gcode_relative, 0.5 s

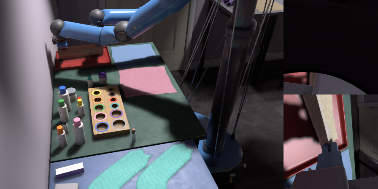R 603 102 884, 30 -41 -86, 51 -69 50, 2. L 752 216 884, 39 -52 -76, 45 -62 64, 2. Base. Camera -160 1284 1565, 31 -74 -60, -92 -39 1

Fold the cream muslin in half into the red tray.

T1 G91 G1 X-13.9 Y18.2 Z-21.9 A0.0 B0.0 C0.0 S0.0
T2 G91 G1 X-13.7 Y18.7 Z-21.8 A0.0 B0.0 C0.0 S0.6
